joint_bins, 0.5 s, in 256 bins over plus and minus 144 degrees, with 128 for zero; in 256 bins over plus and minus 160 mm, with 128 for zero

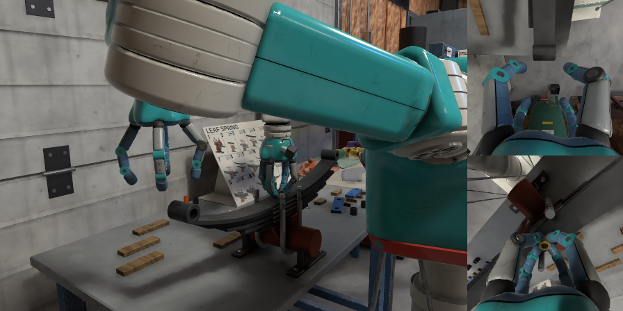R joints 93 20 -73 101 -88 89 -78, 342 31 156, 0 -1 -100, 100 -5 0, 13, tips 0 -13 123, 12 0 123, 0 13 122, -13 0 123. L joints 73 89 -50 117 -72 100 -93, 377 367 264, -1 -1 -100, -78 -63 1, 77, tips 0 45 123, 45 0 123, 0 -45 123, -45 0 123. Torso joints 425. Base. Camera 18 755 381, 51 -84 -17, -86 -52 -3

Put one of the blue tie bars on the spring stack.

129 128 127 128 129 127 185 0 128 127 128 128 128 129 128 128 129 128 128 128 128 128 128 128 128 128 128 155 128 128 128 128 128 128 128 128 128 128 128 128 128 128 128 128
